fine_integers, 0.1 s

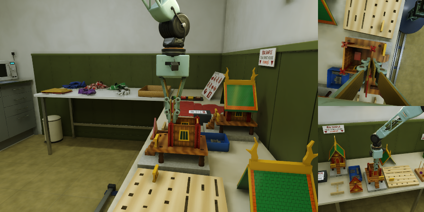R 559 -534 196, -1 0 -100, 0 100 0, 4. Camera -219 -596 427, 96 14 -23, 15 -99 0
55921,-53406,19570,34,-31357,-59,450

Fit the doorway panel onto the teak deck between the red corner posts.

55925,-53405,18623,34,-31392,-3,14
